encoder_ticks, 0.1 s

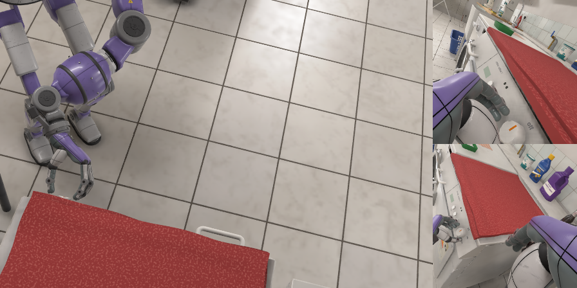R joints 41 108 22 113 101 -75 30, 460 -356 1058, 0 0 -100, 100 0 0, 96, tips 15 -12 123, 21 106 124, 4 106 125, -13 107 122. L joints 102 -13 -89 65 -2 -74 159, 649 -233 817, 62 -62 -47, -71 -71 0, 46, tips 15 -16 124, 21 -78 125, 4 -78 125, -12 -78 122. Torso joints 277. Camera 1344 -456 2152, -40 38 -83, 54 83 13
2518,3282,2301,3333,3194,1200,2388,96,15,-12,123,21,106,124,4,106,125,-13,107,122,3208,1901,1041,2787,2029,1211,3860,46,15,-16,124,21,-78,125,4,-78,125,-12,-78,122,277

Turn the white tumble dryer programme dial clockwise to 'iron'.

2518,3282,2301,3332,3194,1200,2388,96,15,-12,123,21,106,124,4,106,125,-13,107,122,3204,1871,1041,2716,2023,1249,3862,47,15,-15,124,21,-78,125,4,-78,125,-12,-78,122,277
